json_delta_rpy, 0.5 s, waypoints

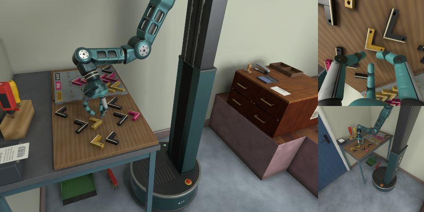R 460 136 930, -1 -1 -100, 46 -89 1, 31, tips 0 -24 153, 20 12 153, -20 12 152. Base. Camera 559 945 1487, -37 -75 -55, -91 40 6

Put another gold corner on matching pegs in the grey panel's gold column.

{"arm": {"position": {"x": 6.0, "y": 23.6, "z": -12.0}, "rotation": {"roll": 0.5, "pitch": -0.2, "yaw": 2.7}, "index": {"index_x": 0.1, "index_y": -0.1, "index_z": 0.1}, "middle": {"middle_x": -0.3, "middle_y": 0.1, "middle_z": 0.1}}}
